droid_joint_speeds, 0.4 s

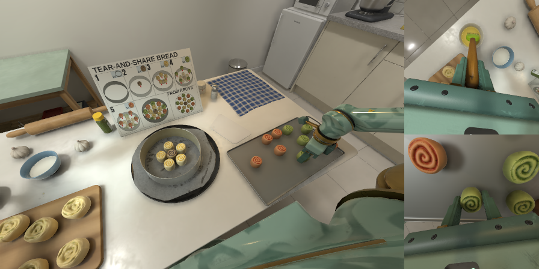R joints 62 102 -92 113 -115 60 -21, 278 -526 27, 0 0 -100, 33 -94 0, 39. L joints 120 75 -96 83 119 -112 -96, 513 556 300, 23 16 -96, 64 -77 2, 19. Torso joints 279. Base. Head -23 51. Camera 160 -30 548, 57 -25 -78, -40 -92 0

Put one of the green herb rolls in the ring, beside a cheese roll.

[0.09, 0.26, 0.41, 0.31, 0.03, 0.55, -0.24, 0.68, 0.00, 0.00, 0.00, 0.00, 0.00, 0.00, 0.00, 0.91, 0.001, 0.000, 0.000, 0.000, 0.00, 0.00]
